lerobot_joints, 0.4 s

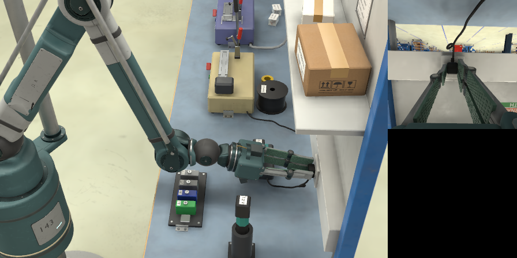R joints -32 37 162 -5 12 5, 823 481 162, 84 50 -20, -51 86 0, 31. Torso joints 108. Camera 1208 -568 1296, -45 60 -66, 82 58 -4
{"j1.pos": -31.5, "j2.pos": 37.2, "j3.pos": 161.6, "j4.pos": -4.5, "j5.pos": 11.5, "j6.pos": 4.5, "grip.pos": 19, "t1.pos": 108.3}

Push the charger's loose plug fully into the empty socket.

{"j1.pos": -31.5, "j2.pos": 37.2, "j3.pos": 161.7, "j4.pos": -4.6, "j5.pos": 11.5, "j6.pos": 4.5, "grip.pos": 37, "t1.pos": 108.3}
